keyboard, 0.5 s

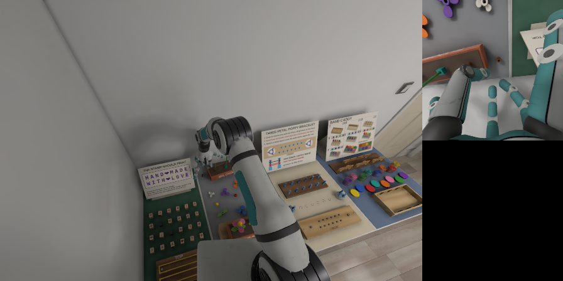R -38 889 635, 1 100 -1, -70 1 72, 27, tips 0 -21 146, 112 -37 129, 13 17 146, -13 17 146, -113 -37 129. Base. Camera 1009, 0 73 69, 100 0 0

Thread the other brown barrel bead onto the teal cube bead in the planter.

> a16 f69 s4 q12 x1
